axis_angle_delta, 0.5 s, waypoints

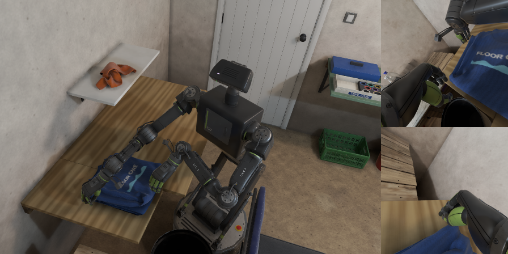R 711 -222 60, 18 -5 -98, 96 -21 18, 0, tips 12 48 122, 21 46 124, 3 52 126, -13 49 121, -27 51 109. L 454 -43 139, 17 -1 -99, -98 7 -17, 32, tips 15 -23 125, 21 -71 125, 4 -71 125, -13 -71 122, -28 -73 109. Base. Camera 1083 674 1327, -58 -50 -65, -70 71 7

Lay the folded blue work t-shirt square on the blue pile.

right position: -0.7 -0.3 3.2; rotation: 0.03 0.03 1.00 1.5; thumb: 0.3 -0.1 0.0; index: 0.0 0.1 0.0; middle: 0.1 -0.3 -0.2; ring: 0.0 0.0 0.0; little: 0.0 0.1 -0.1
left position: 0.0 0.0 0.0; rotation: 0.00 -0.34 -0.94 0.7; gripper: 3.3; thumb: 0.0 0.1 0.0; index: 0.0 -0.1 0.0; middle: 0.0 0.0 0.0; little: 0.0 0.0 0.0
base: 0.0 0.0 0.0
